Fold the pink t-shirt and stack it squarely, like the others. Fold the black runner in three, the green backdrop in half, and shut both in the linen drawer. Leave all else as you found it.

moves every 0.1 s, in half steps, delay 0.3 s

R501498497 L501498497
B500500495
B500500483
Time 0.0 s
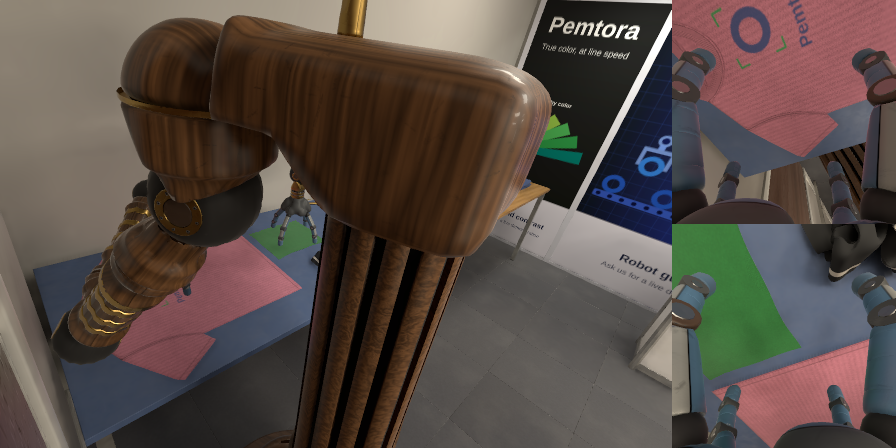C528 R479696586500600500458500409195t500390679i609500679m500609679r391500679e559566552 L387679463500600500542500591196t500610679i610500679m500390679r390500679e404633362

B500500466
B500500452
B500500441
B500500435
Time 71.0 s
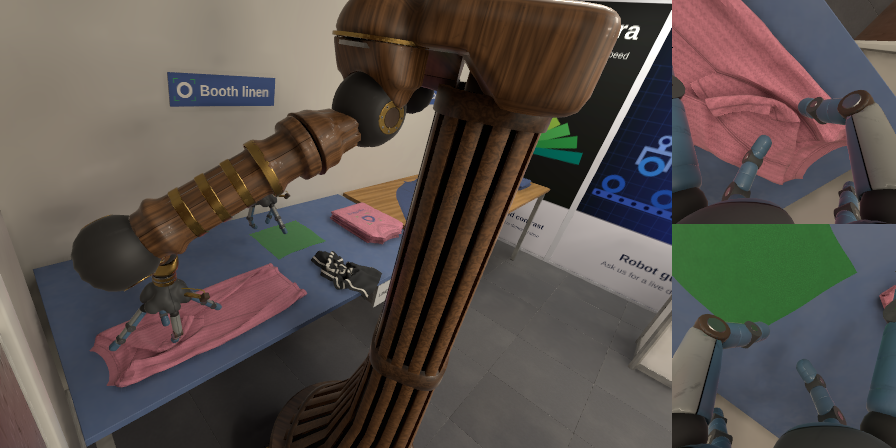C528 R438696596500600500444500417055t500463679i646500658m500537679r354500658e517560611 L405703434501600500565499424055t500537679i646500657m500463679r357500661e435577351

L491500541500508500500 B497499519
L493498541501508502500e479502543 B497500518
L495498538501506502500 B497500518
L495498534500506500500 B498500517
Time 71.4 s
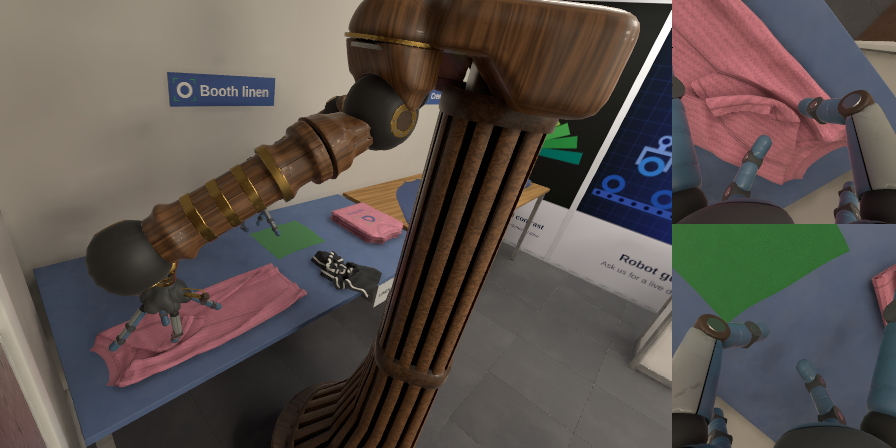C528 R430696588500600500450500414055t500463679i646500658m500537679r354500658e509560608 L405703434501600500565500424055t500537679i646500657m500463679r357500661e439579351

L496498531500506500500 B498500515
L495498527501506502500 B498500513
L496500525501504502500 B498499512
L495498523500504500500 B498499511
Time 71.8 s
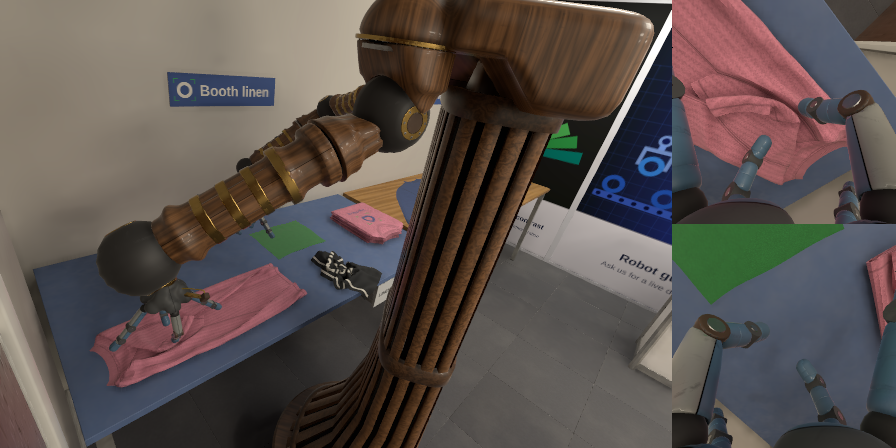C528 R425696581500600500454500411055t500463679i646500658m500537679r354500658e503560605 L405703434500600500566500425055t500537679i646500657m500463679r357500661e441579352

L497498522500504500500 B498500510
L498498518 B499500509
L498498511500502500500 B499500507
L499498509 B499500505
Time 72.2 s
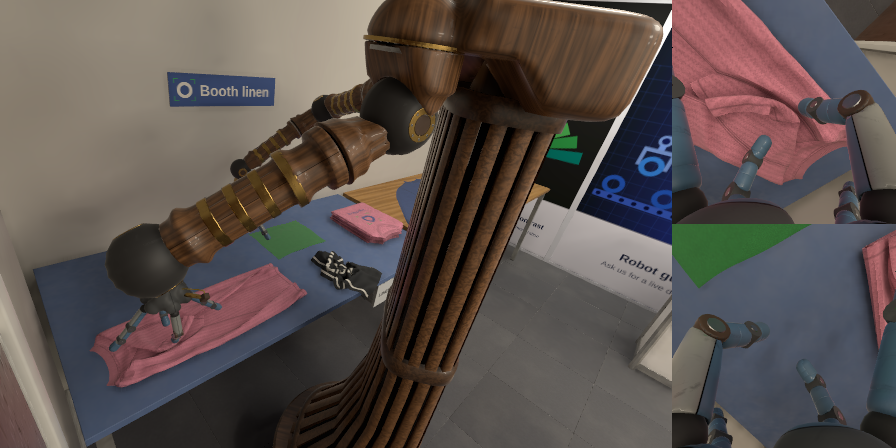C528 R421696576500600500457500410055t500463679i646500658m500537679r354500658e498560603 L405703434500600500566500425055t500537679i646500657m500463679r357500661e444579352

L500500506501502502500 B500500504
L501498502
L502498499
L503498501 B500500501
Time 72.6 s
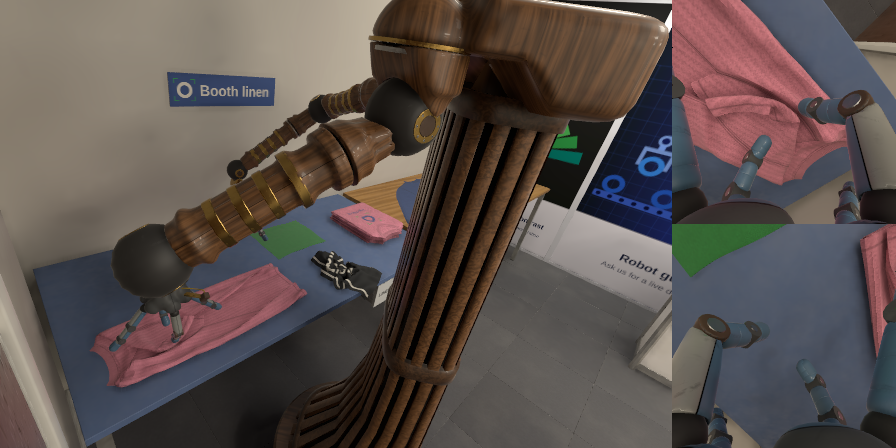C528 R418696573500600500459500409055t500463679i646500658m500537679r354500658e495560601 L405703434500600500566500425055t500537679i646500657m500463679r357500661e445580353

L504498505500502500500e492498513 B501501503
L506498511e491498516 B501502505
L505500515500502500500e492502520 B502502506
L507500521502504499500e493504522 B503502508
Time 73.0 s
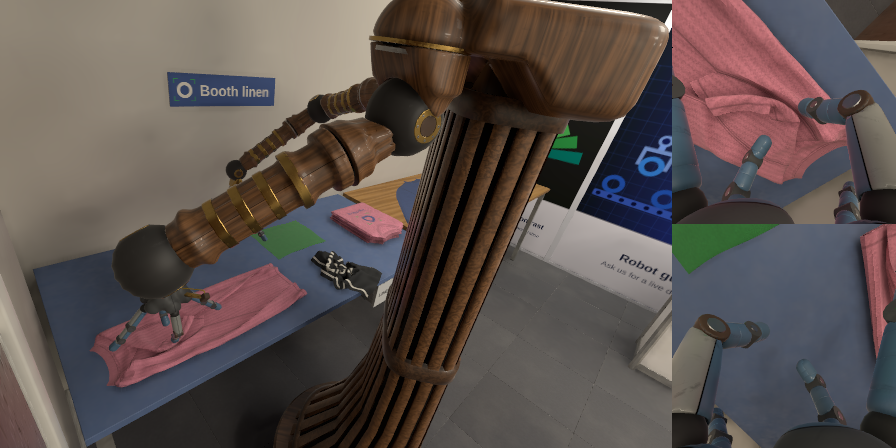C528 R418696572500600500460500408055t500463679i646500658m500537679r354500658e495560601 L405703434500600500566500425055t500537679i646500657m500463679r357500661e445580352

L508498527500504500500 B504503510
L509498531500504500500 B504503512
L510500535500506500500 B505504514
L512498538500508500500 B506504516
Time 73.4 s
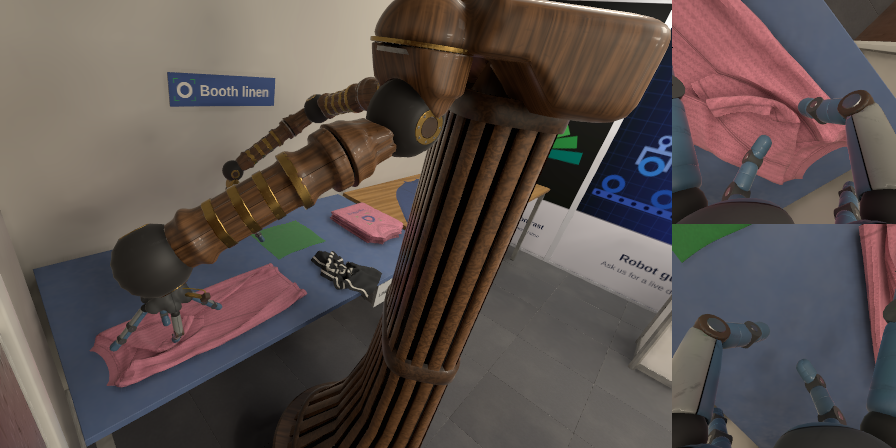C528 R414696569500600499462500408055t500463679i646500658m500537679r354500658e491560599 L405703434500600500566500425055t500537679i646500657m500463679r357500661e445580353

L513498542502508499500 B506505517
L512500547502506499500e487504541 B506505518
L515500548501508502500 B507505519
L514498552501508502500 B507506520
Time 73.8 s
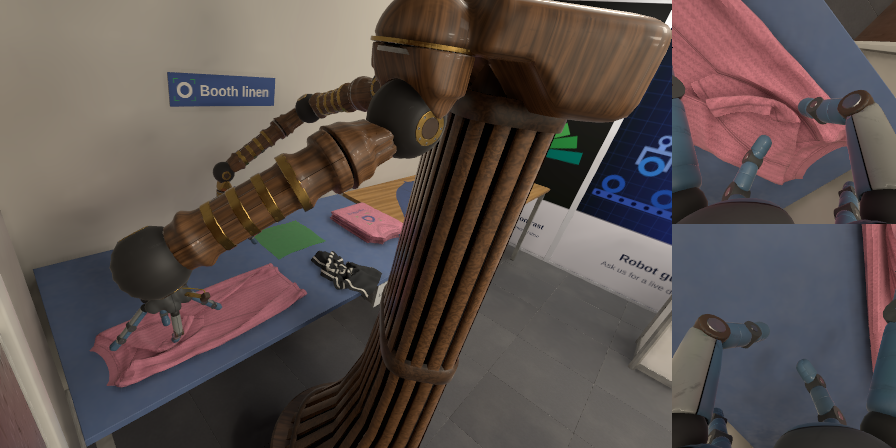C528 R407696561500600499465500406055t500463679i646500658m500537679r354500658e482560595 L405702435500600500565500424055t500537679i646500657m500463679r357500661e444581352

L516498556500508500500 B508506521
L516498556500510500500 B508506522
L516498558500510500500e484502550 B508506523
L517498560500508500500e485502552 B508507523
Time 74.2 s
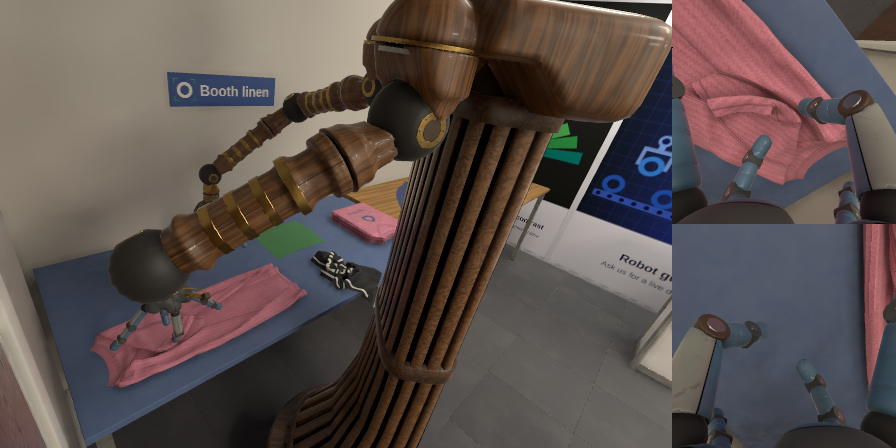C528 R398696550500600500471500404055t500463679i646500658m500537679r354500658e471560588 L405703435500600500566500424055t500537679i646500657m500463679r357500661e444582352

L517498560501510502500e487504552 B509507523
R504498499501500502500 L518498562501510502500e489506553 B509507524
L519498563502510499500e490506555 B508507524
L519498563502510499500e490506555 B508507524
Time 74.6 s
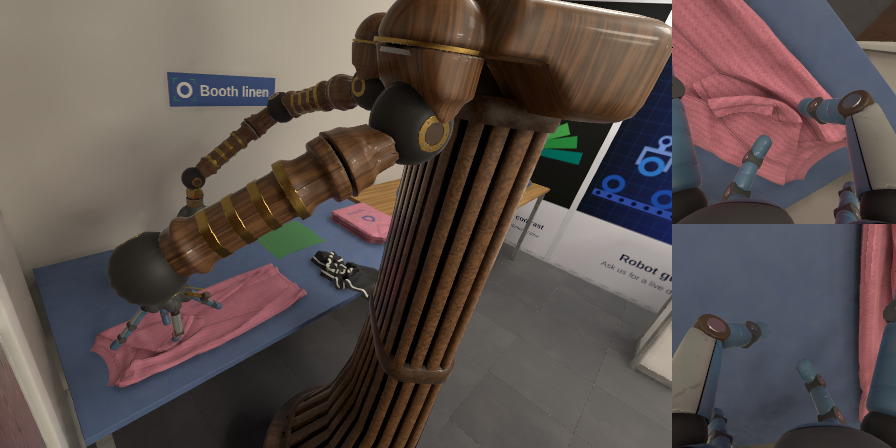C528 R387696536501600500478500403055t500463679i646500658m500537679r354500658e457560579 L405703435501600500566499424055t500537679i646500657m500463679r357500661e444583352

L518498562501510502500e489506553 B509507524
R501496497 L517498560501510502500e489506553 B509506524
L516498558500508500500e491504552 B508506523
L516498558500508500500e491504552 B508506522
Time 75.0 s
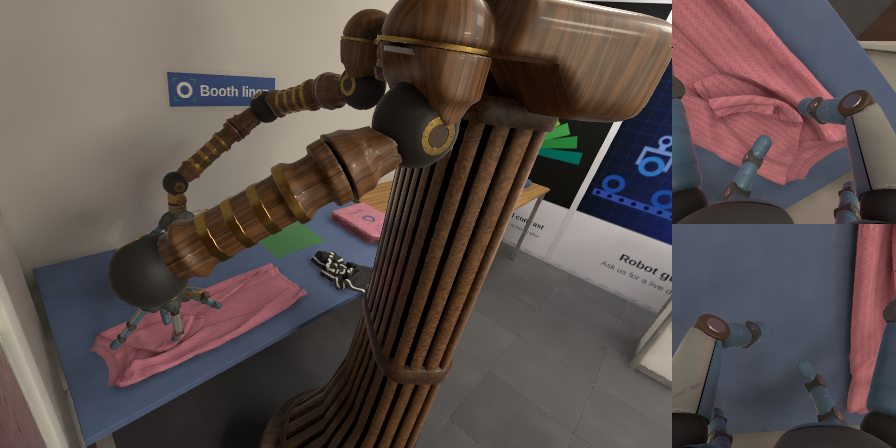C528 R377696521500600500485500401055t500463679i646500658m500537679r354500658e444560568 L405703435501600500565500424055t500537679i646500657m500463679r357500661e444584351

L518498555501510502500e492504550 B508506521
L516498552501508502500e493504545 B507506520
L515498548502508499500e493502545 B506506520
L514498546502508499500 B506506519
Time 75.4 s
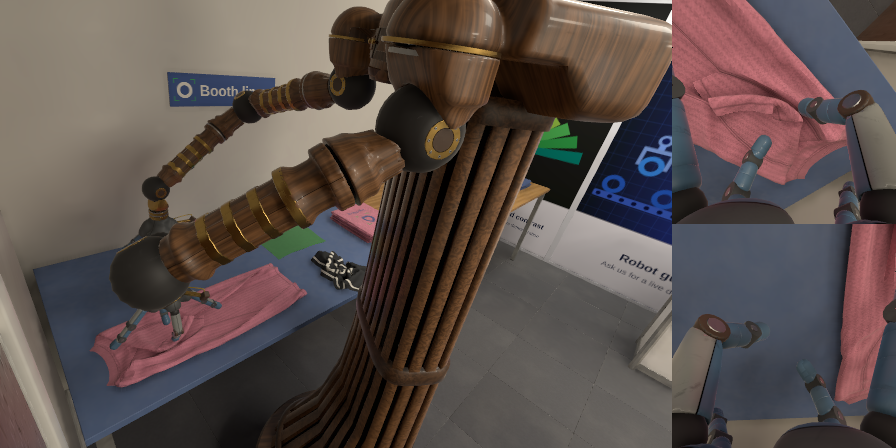C528 R368696505500600500492500400055t500463679i646500658m500537679r354500658e432560557 L405703436500600500565499424055t500537679i646500657m500463679r357500661e445584352

L514496544501506502500 B506505517
L514498540501506502500 B506504515
L511498536500506500500 B505504514
L510500533500504500500 B505503512
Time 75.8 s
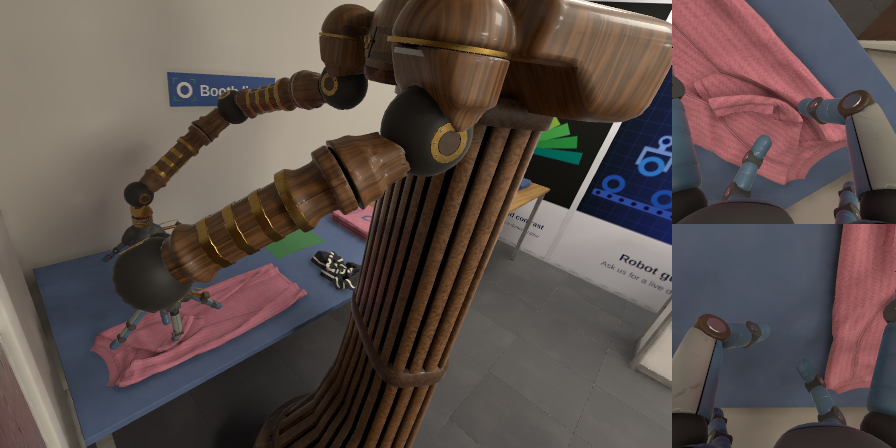C528 R362696491500600500498500400055t500463679i646500658m500537679r354500658e422559547 L405703435500600500565500424055t500537679i646500657m500463679r357500661e446585351

L509498526500504500500 B504503511
L510498522500504500500 B503502509
L506498517 B502502507
L507498513501502502500 B502502505
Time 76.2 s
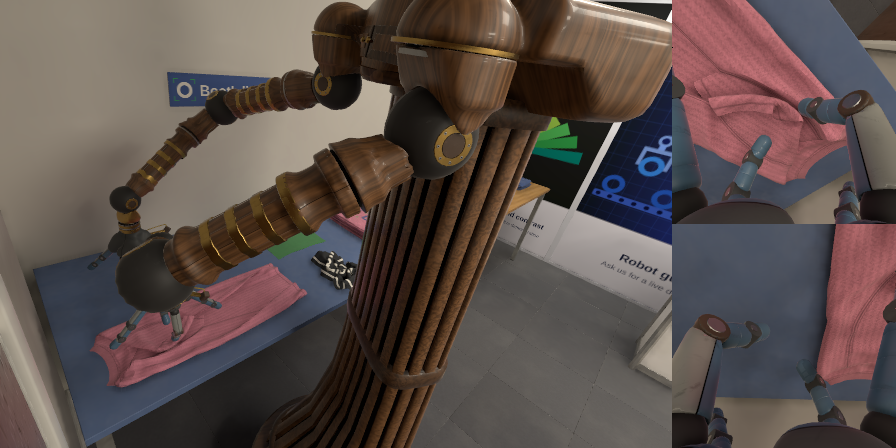C528 R358696481500600500502500400055t500463679i646500658m500537679r354500658e416560540 L405703436500600500565500424055t500537679i646500657m500463679r357500661e447586352

L505498507 B502501504
R504498499 L503498503
hold
hold
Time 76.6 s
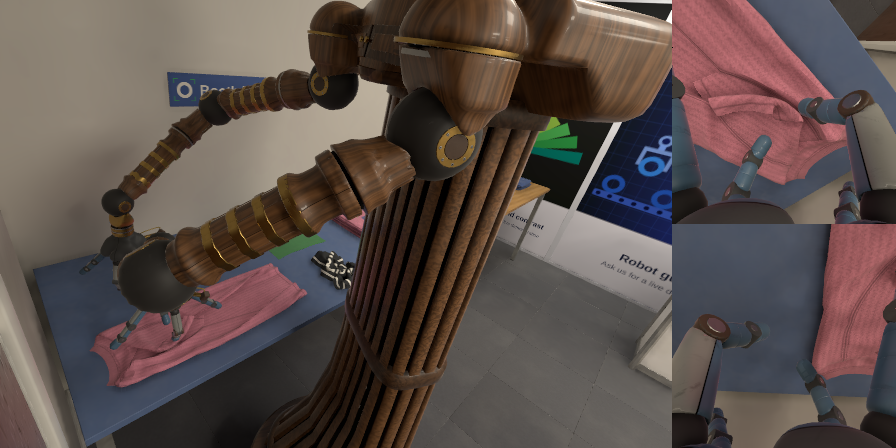C528 R356696476500600500504500400055t500463679i646500658m500537679r354500658e412559535 L405703436500600500565500424055t500537679i646500657m500463679r357500661e447586352

hold
hold
hold
R504498488t500502500m500498500 L498498488500504500500t500499500m500502500r497500497
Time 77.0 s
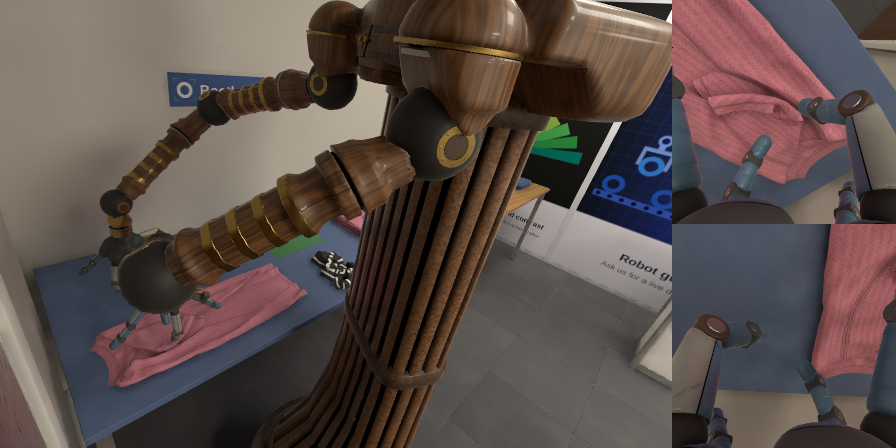C528 R356696475500600500505500400055t500463679i646500658m500537679r354500658e412560535 L404703436500600500565500424055t500537679i646500657m500463679r357500661e447586352

R505498477500498500500t500505500m500495500 L493498475500508500500t500495500m500506500
R504500463498496501500 L486498462503512501500
R504502452498496501500t500501500m500499500 L483500453503516501500t500498500m500501499
R506506445498496501500t500508497i498500502m500488495r501500501 L480502444503520501500t500493497i498500501m500512495r497500498
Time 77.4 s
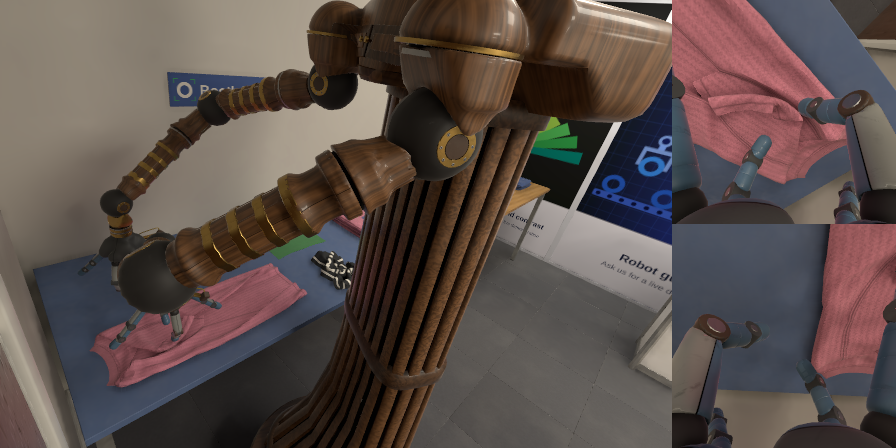C528 R356696474500600500505500400053t500464679i646500658m500537679r354500658e411560534 L404703434500600500564500423054t500537679i646500657m500463679r358500661e447586350

R503508444497494499500t500502500i500500499m500498500r500500499e487518458 L477502442503522501500t500498500i499500500m500501500r496500496
R503512448497494499500t500506497i499500501m500490496r501500501e486516456 L476502445503522501500t500494498i499500501m500510497r498500498
R503514450496494501500t500512495i496500503m500483492r504500503e490520459 L479504448503524501500t500489495i494500505m500517492r504500503
R503518456496494501500t500498501i504500496m500503502r496500496e495524463 L481506454503524501500t500502501i501500499m500497501r498500498
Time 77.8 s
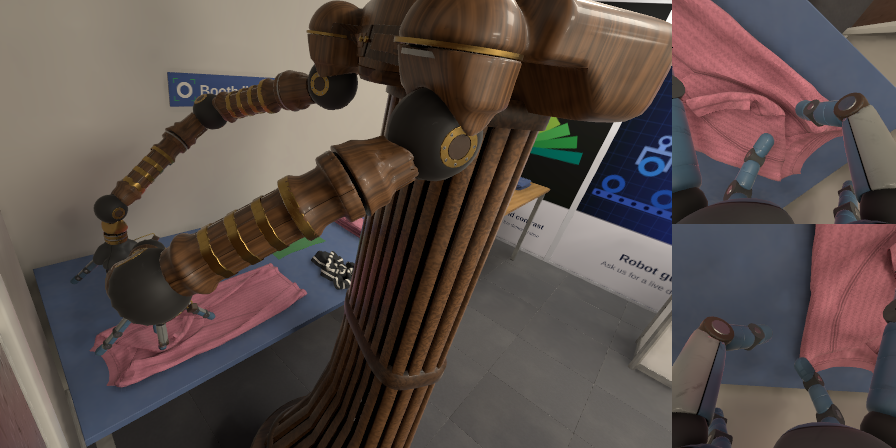C528 R356697465500600498508498400044t500468678i646500658m500532678r355500658e410562529 L400703425499600501555502416044t500532678i645500658m500469678r358500661e448585344

R501520461496496501500i503500497r497500497e495524462 L483508459503522501500m500491504
R500522466496496501500m500513506e497528463 L485510465503524501500
R500524470497494499500 L489510468503524501500
R497524474498494501500 L490512472503520503500
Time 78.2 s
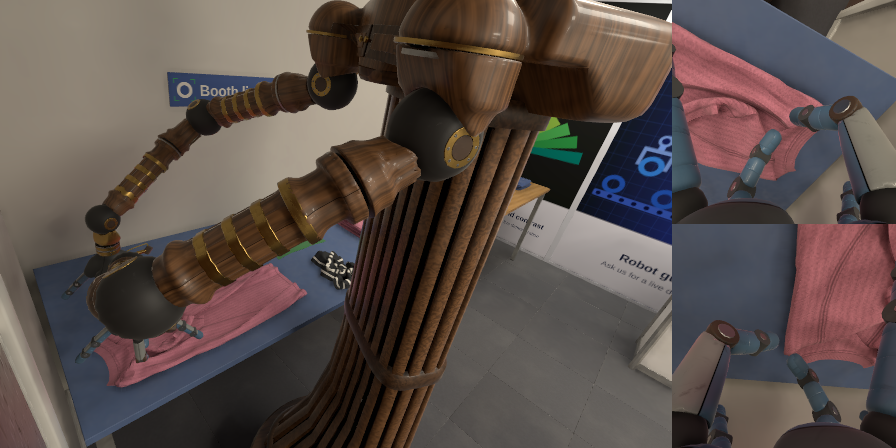C528 R356701454501600496513496401021t500478675i642500661m500518673r358500661e407566521 L395704414499600504539504408022t500523675i641500661m500482673r358500661e449583337

R496528478498496501500 L492516477503518501500
R496536484498498501500 L493530481e500510517
R497544491 L495544487e504518528
R500542494 L497544492
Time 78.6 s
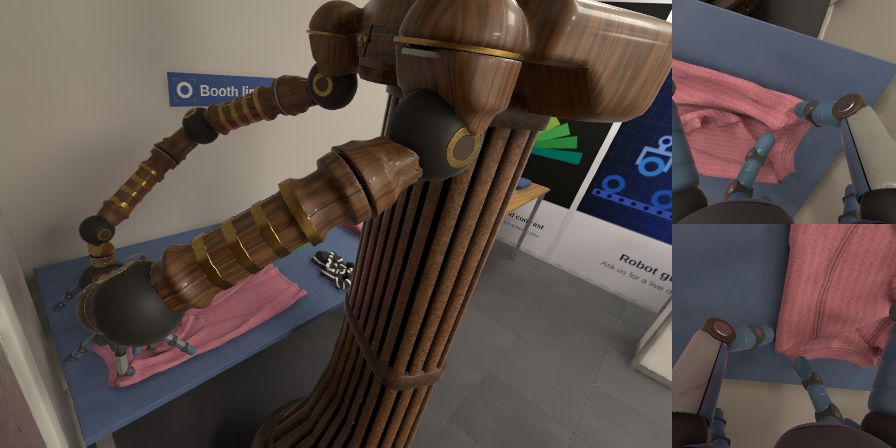C528 R355706447501600494516494402042t500469679i645500658m500531679r355500658e407571515 L391707407499600506522506403042t500531679i646500657m500469679r354500657e450583334

R503536497 L501536497501500502500
R502526499 L504526499
R504516499 L504518499
R502506499
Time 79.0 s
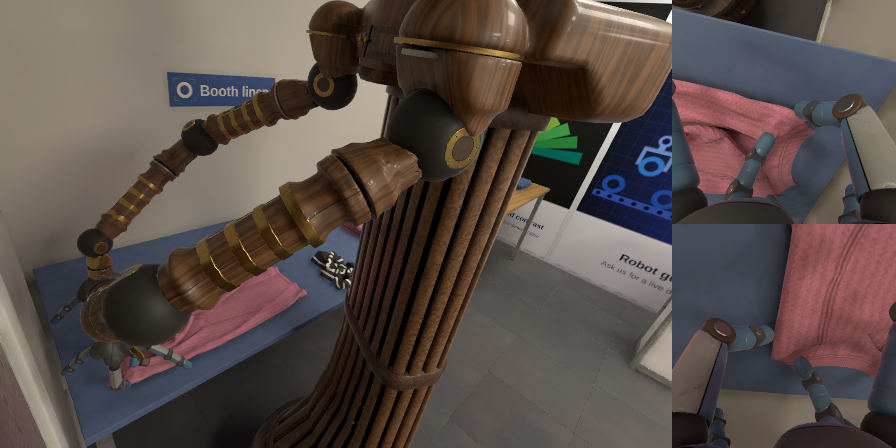C528 R354716445502600493517493402042t500469679i646500658m500531679r355500658e409578508 L389716405500600507518507402043t500531679i646500657m500469679r354500657e451586338

L504502499
hold
hold
hold
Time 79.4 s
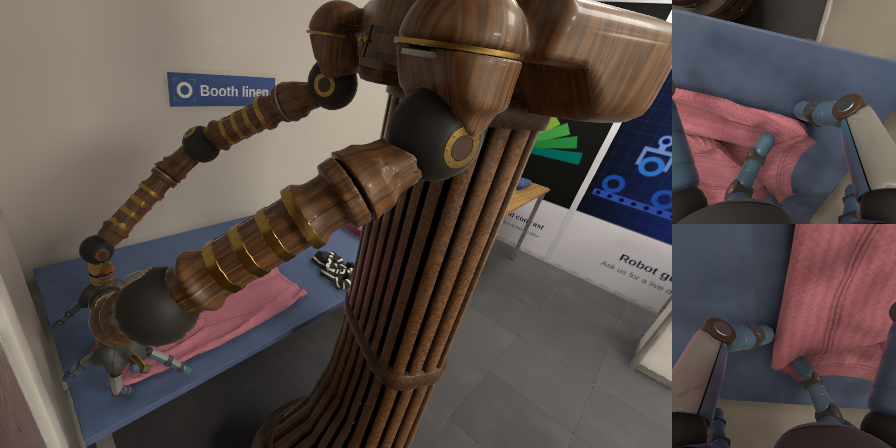C528 R354720445502600493517493402042t500469679i646500658m500531679r355500658e410582505 L389720405499600507517507402043t500531679i646500657m500469679r354500657e452589340

Lm500499500
R503496497t500499501
R505496496
hold
Lt500501501
hold
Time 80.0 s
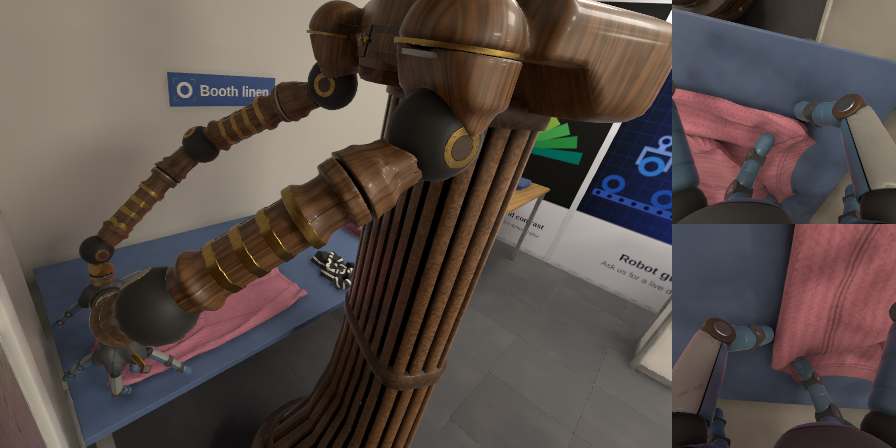C528 R354720444501600493517493402043t500469679i646500658m500531679r355500658e410582505 L389720404499600507518507402043t500531679i646500657m500469679r354500657e452589340

hold
R503500497t500506500m500495500 L503500501t500495500m500505500
R502502495 L501502504
R504502494t500506500m500495500 L502504506t500495500m500505500
R504500494t500505500m500494500 L501502504t500495500m500505500
R504500492t500505500m500495500 L503502503t500496500m500505500
R504500492t500505500m500494500 L503502503t500496500m500505500
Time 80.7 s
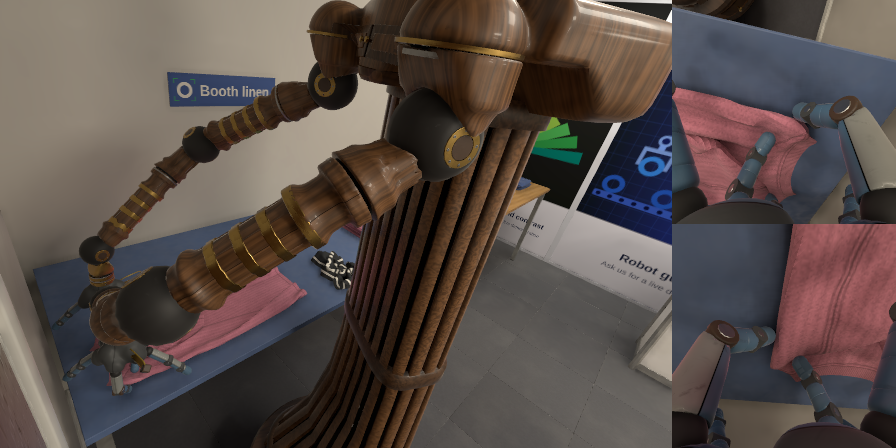C528 R354720444501600493517493402035t500473679i646500658m500528679r355500658e410582504 L389720405499600507518507402036t500527679i646500657m500471679r354500657e452589341

R504500492t500505500m500494500 L503502503t500496500m500505500
R506498494t500505500m500494500 L501500504t500496500m500505500
R504498494t500505500m500494500 Lt500496500m500505500
R502500495t500505500m500494500 L503502503t500496500m500505500
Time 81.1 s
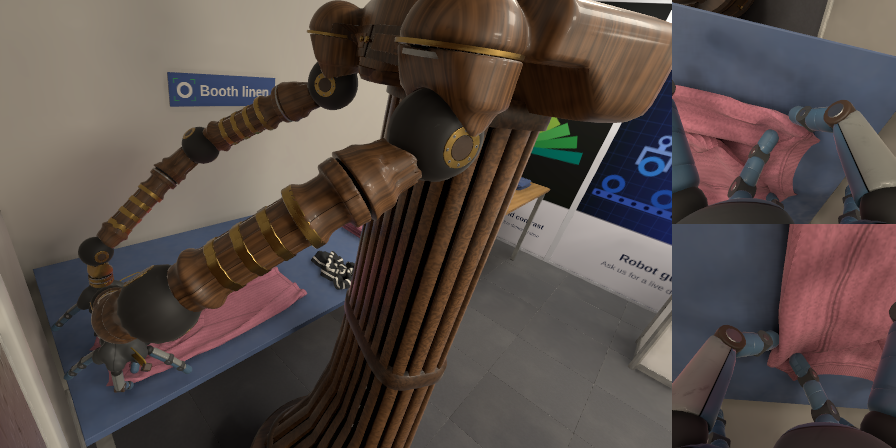C528 R354721443501600493517493402022t500480679i646500658m500522679r355500658e410582503 L389721406499600507518507402024t500521678i646500657m500478679r354500657e452589342

R504500494t500505500m500494500e496500484 L503502503t500496500m500505500
R504498494t500505500m500494500 L501500502t500496500m500504500
R502500495t500505500m500494500 L501500502t500495500m501504500
R502500495t500506499m500494499 L501502502t500495500m500504500
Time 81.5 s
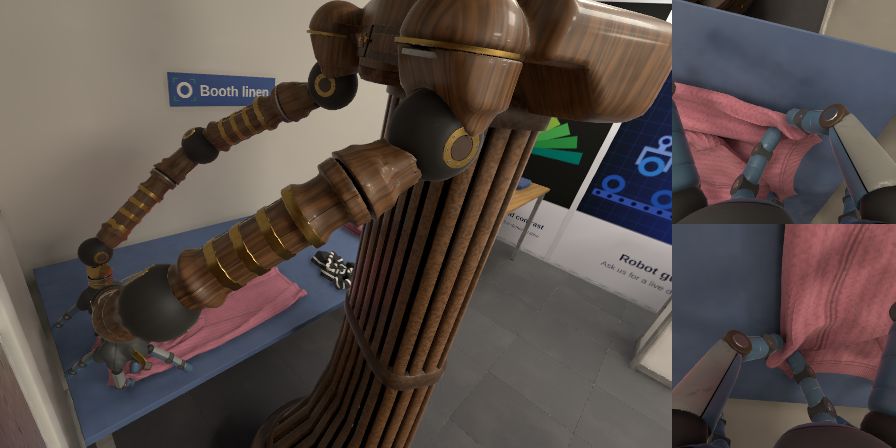C528 R354721442501600493517493402010t500486679i646500658m500515679r355500658e410582503 L389721407499600507518508402015t500517679i646500657m500482679r354500657e452589343

Rt500503499m500497499 L503502501t500495500m500504500
Rt500516491i497500503m500479487r503500503 Lt500495500m500499501
R503502497t500528481i492500506m500463472r508500506 Lt500494499
R503500497t500536473m500453459 L503502497t500492495i499500501m500509495r501500501
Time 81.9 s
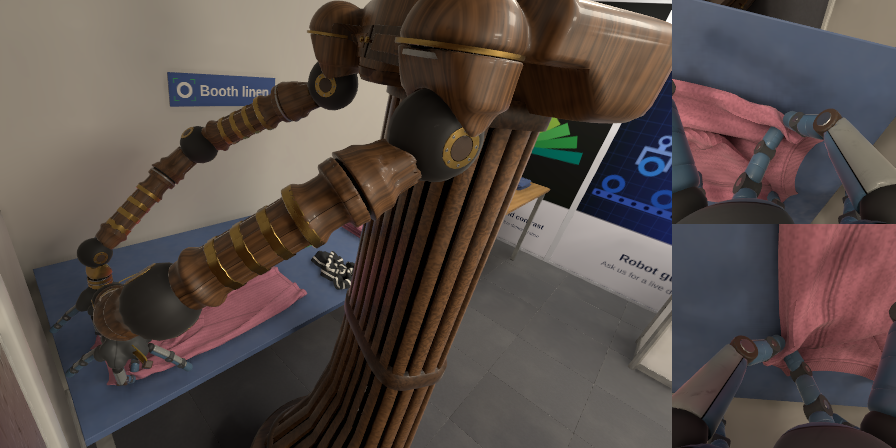C528 R355720441501600493517493402003t500489681i646500658m500511680r355500658e409581502 L389720408499600507518508402005t500511679i646500657m500487678r354500657e451590344

R503494497t500535473i492500506r508500506 L504494499t500481487i496500504m500528482r505500505
R504484499i492500506r508500506 L502486499t500471477i493500506m500542467r508500506
R505474502i492500505r508500505 L503476501t500468475i492500506m500544463r508500506e490484497
R508466504i492500505r508500505 L508468504i492500506r508500506
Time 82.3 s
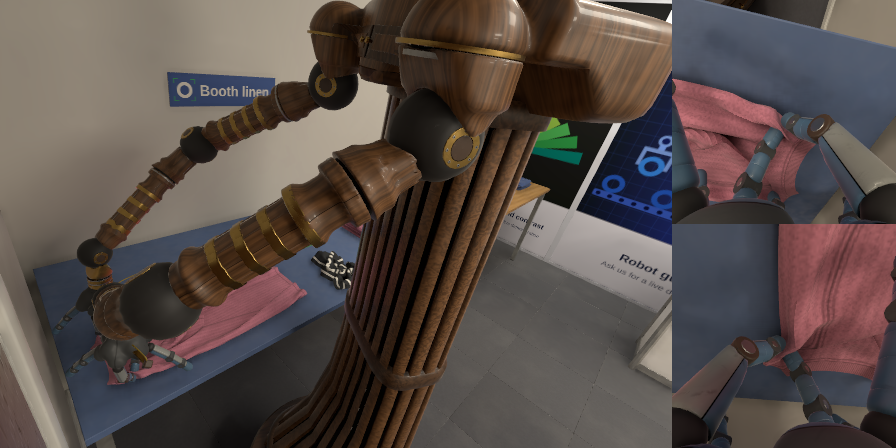C528 R355720441501600493517493402001t500490680i639500663m500510680r361500663e409581502 L389720408499600507518507402003t500508680i646500657m500487679r354500657e451590343

R510460505i492500505r508500505 L510460505i492500506r508500506
R511458507i492500505r508500505 L511458507i492500505r508500505
R512454509i491500505r509500505 L513456508i492500505r508500505
R514454510i491500504r508500504e492470524 L514456510i492500505r508500505
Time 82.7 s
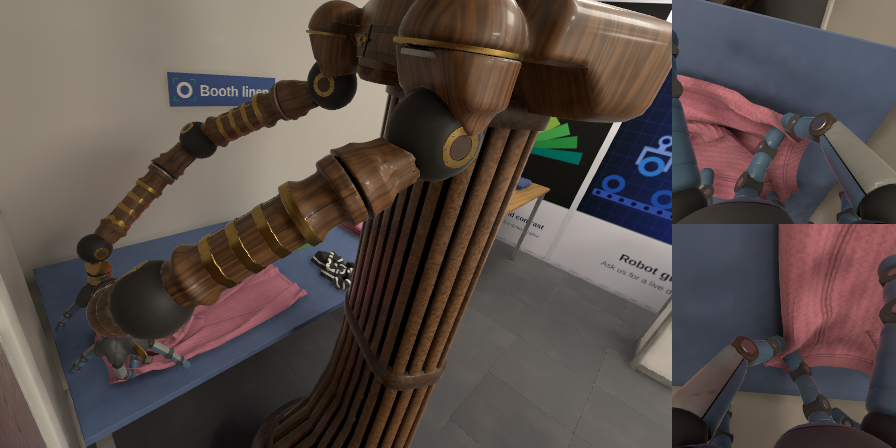C528 R355716441501600493517493402000t500490680i630500669m500510680r371500669e408578506 L389716408499600507518507402000t500509679i637500664m500489678r363500664e450586341

R514460510i493500503r506500503e492472520 L514460510i492500505r508500505
R513470508r504500502 L513470508i491500505r509500505
R510482503 L508482504i491500504r508500504
Li493500503r506500503
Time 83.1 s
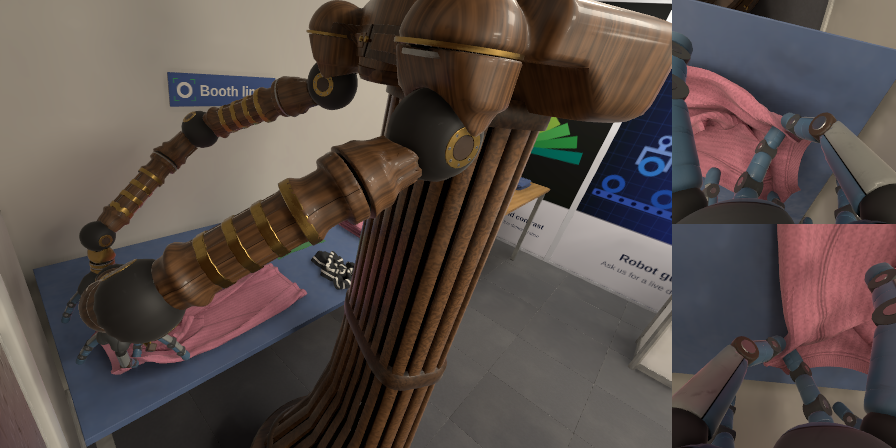C528 R357706443501600493517493402000t500490680i620500675m500510680r380500675e407571514 L391707410498600507518507402000t500509679i628500670m500489678r372500671e449582335

Lr504500502
Rr501500500
R502498499 Li499500501
hold
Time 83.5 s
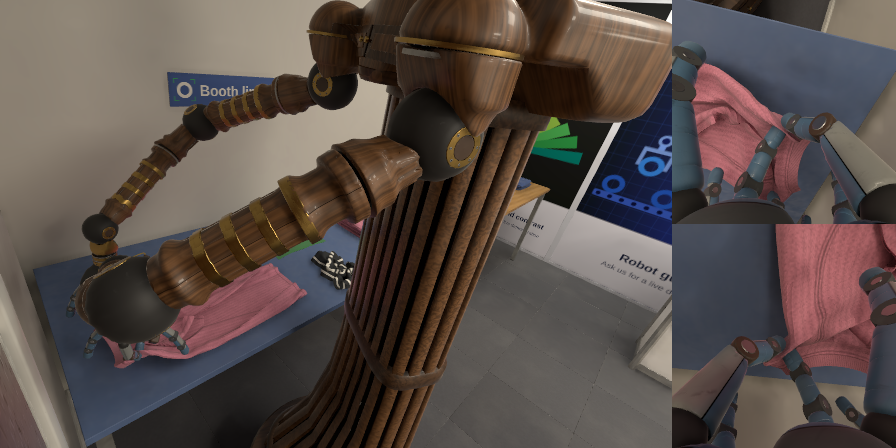C528 R359703445501600493517493402000t500490680i616500676m500510680r384500677e407568517 L393703412499600507518507402000t500509679i618500676m500489678r382500676e448581334

L504498499
L505498496
hold
hold
hold
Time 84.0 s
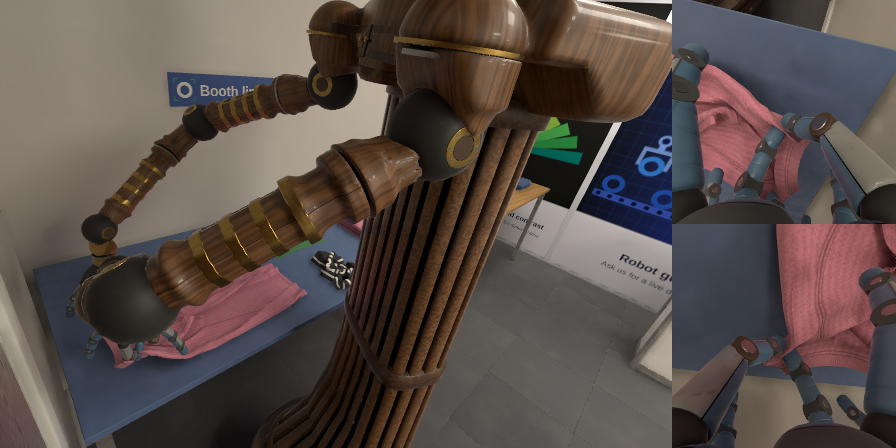C528 R359703445501600493517493402000t500490680i616500677m500510680r385500677e407568517 L393703412499600507518507402000t500509679i616500677m500489678r384500677e448581334

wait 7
R504496499 L504496499
R504488499e499494492 L504488499e494488508
R502476499e499482492 L502478499e494476508
R502466499e499472492 L502466499e497468510
R504456499e499466492 L504458499e498462507
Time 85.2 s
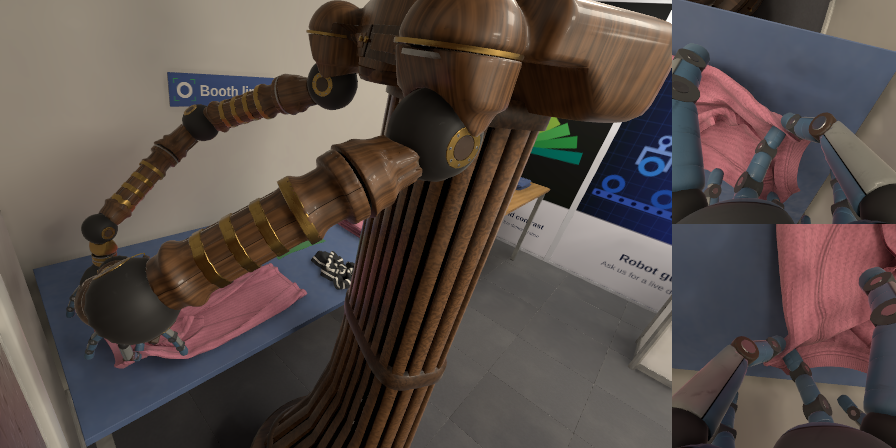C528 R359703445501600493517493402000t500490680i616500677m500510680r385500677e407568517 L393703411499600507518507402000t500509679i616500677m500489678r384500677e449581333

R504446499e499458496 L504448499e499456503
R502446499e499458496 L504446499e499456503
R502454499e499462492 L504452499e499458504
R503454497e499462492 L501454497e498460507
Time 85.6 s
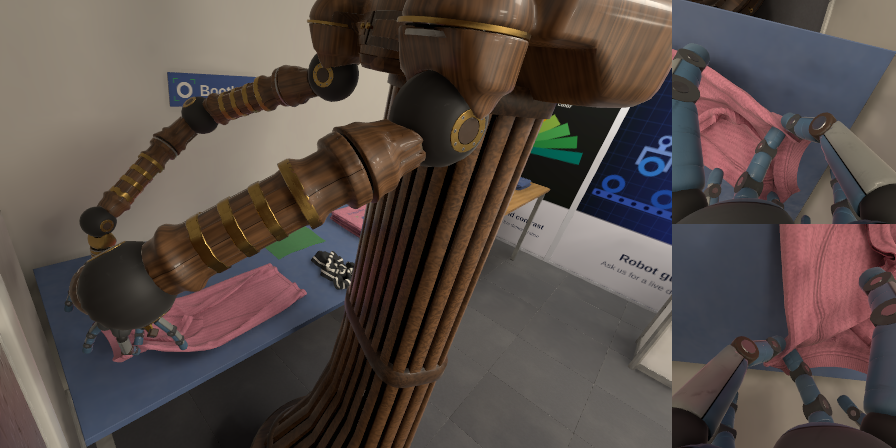C528 R359696445501600493517493402000t500490680i616500677m500510680r385500677e407561517 L393696411499600507518507402000t500509679i616500677m500489678r384500677e448573333

R503458497e499464492 L501458497e499462509
R502458499e499464492 L504458499e498462507
R504456499e500464494 L504458501e498462507
R504456499e499464492 L504458499e498462507
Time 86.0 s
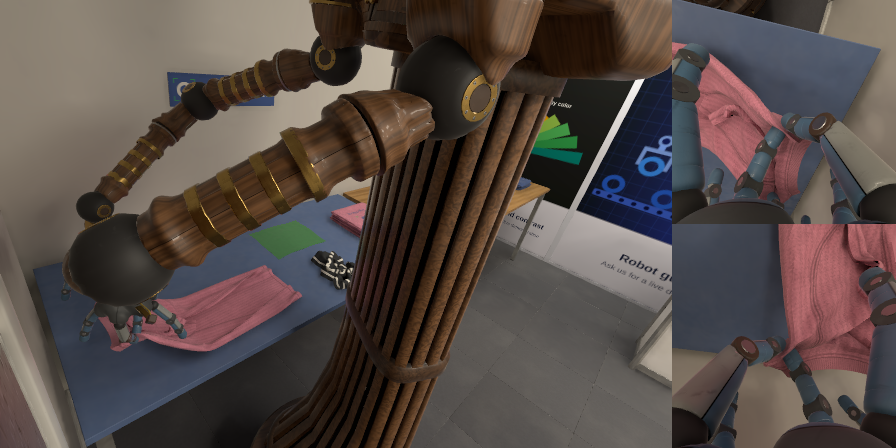C528 R359684444501600493517493402000t500490680i616500677m500510680r385500677e406549517 L393684411499600507518507402000t500509679i616500677m499489678r384500677e448561333

R504458499e499464492 L503458497e498462507
R504458499e499466492 L503458497e498462507
R502458499e499466492 L502458499e498462507
R502458499e499466492 L502458499e498464507
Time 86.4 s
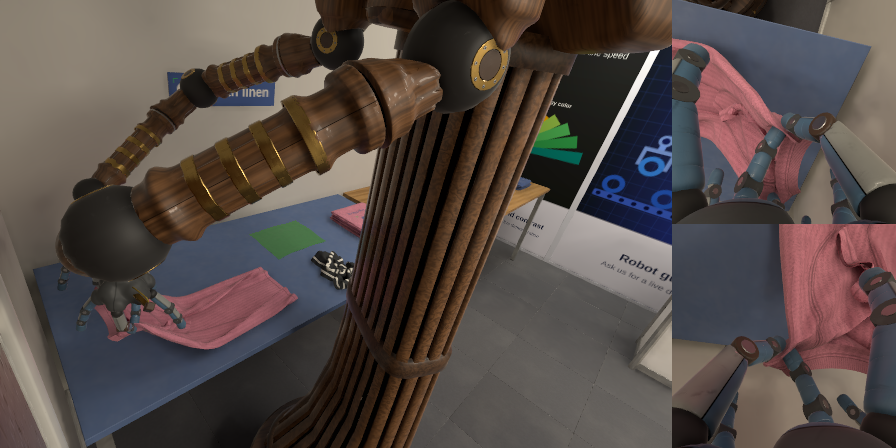C528 R359676445501600493517493402000t500490680i616500677m500510680r385500677e406542518 L393676411499600507518507402000t500509679i616500677m500489678r384500677e448555333

R504460499e499466492 L504460499e500464506
R504460499e499466492 L504460499e501464508
R504458499e499464492 L504458499e499462509
R504456499e499464492 L504458499e498460507
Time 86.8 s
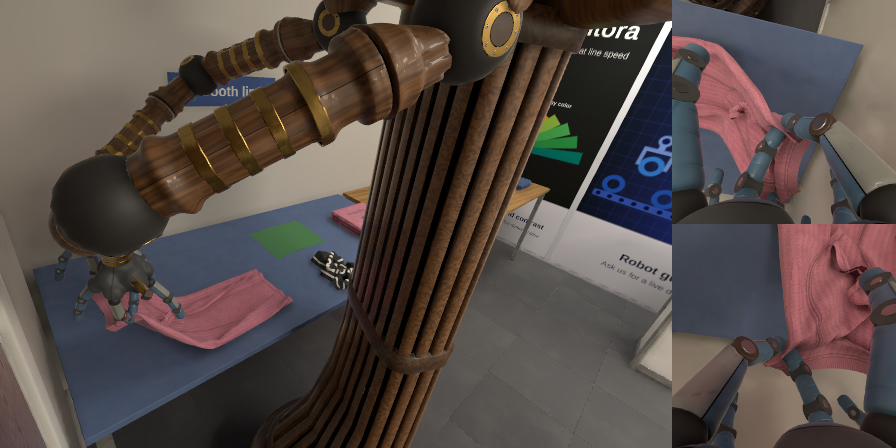C528 R359667445501600493517493402000t500490680i616500677m500510680r385500677e406534518 L393668411499600507518507402000t500509679i616500677m500489678r384500677e448546333

R504462499e500468489 L504462499e499464509
R502472499e501474485 L504472499e500470513
R502484499 L504486499e500484513
hold
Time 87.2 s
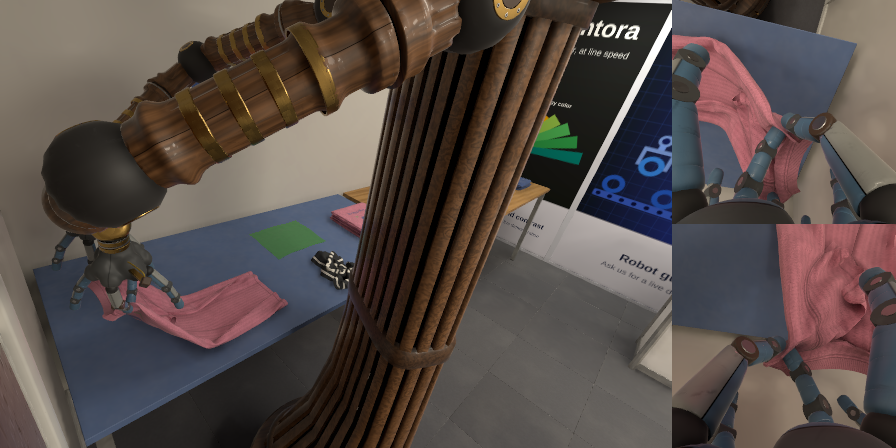C528 R359659445501600493517493402000t500490680i616500677m500510680r385500677e406525518 L393659411499600507518507402000t500509679i616500677m499489678r384500677e448537333

hold
hold
hold
hold
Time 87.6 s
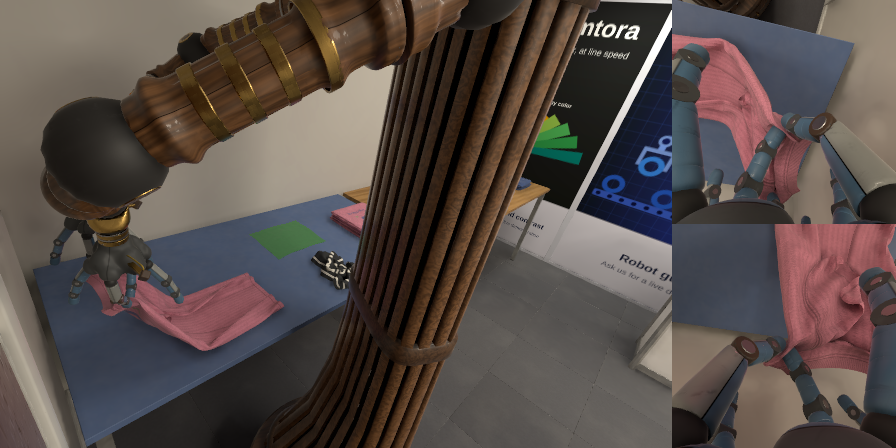C528 R359655445501600493517493402000t500490680i616500677m500510680r385500677e407521517 L393656411499600507518507402000t500509679i616500677m499489678r384500677e448533334

hold
B495498500
B484494500
R506496500 B470488500
